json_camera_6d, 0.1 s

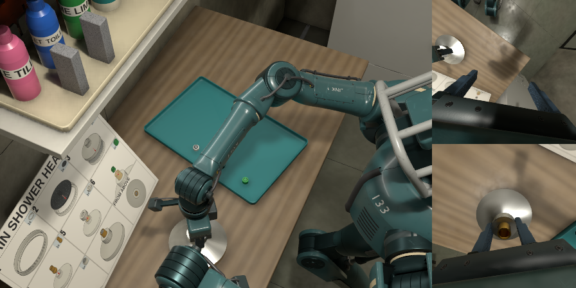R -43 205 1280, 1 58 81, -22 -79 57, 47. L -46 304 963, 1 58 81, -10 81 -58, 110. Base. Camera 1221, -1 -58 -81
{"right": {"position": [-0.043, 0.205, 1.280], "rotation": [-0.976, 0.180, -0.121, -0.216, -0.792, 0.570], "gripper": 0.047}, "left": {"position": [-0.046, 0.304, 0.963], "rotation": [0.995, 0.074, -0.067, -0.099, 0.810, -0.578], "gripper": 0.110}, "base": [0.000, 0.000, 0.000]}

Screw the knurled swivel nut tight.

{"right": {"position": [-0.042, 0.207, 1.282], "rotation": [-0.964, -0.214, 0.160, 0.267, -0.785, 0.558], "gripper": 0.037}, "left": {"position": [-0.047, 0.305, 0.963], "rotation": [0.995, 0.074, -0.067, -0.099, 0.810, -0.578], "gripper": 0.110}, "base": [0.000, 0.000, 0.000]}
